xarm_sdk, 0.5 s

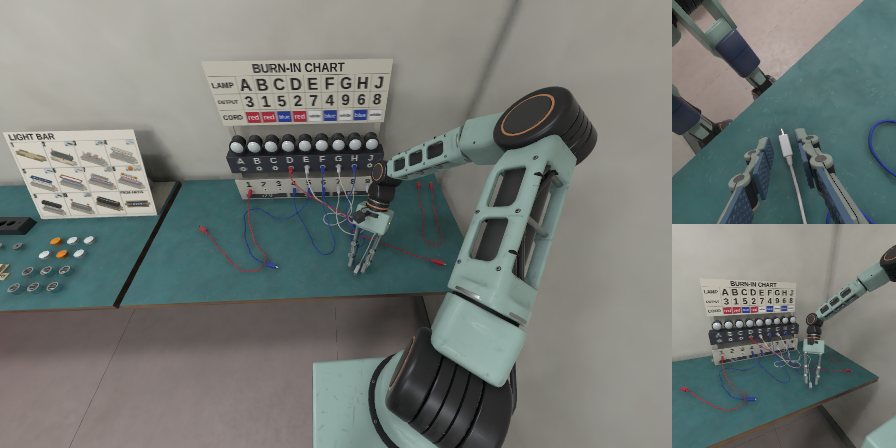R 399 34 39, -43 27 -86, 53 85 0, 30. Camera -3 130 708, 64 -4 -77, -6 -100 0
arm.set_servo_cartesian([398.9, 33.9, 39.0, 179.9, -30.2, 148.2])
arm.set_gripper_position(185)

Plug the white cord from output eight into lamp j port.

arm.set_servo_cartesian([398.8, 35.0, 27.7, 179.7, -29.9, 148.6])
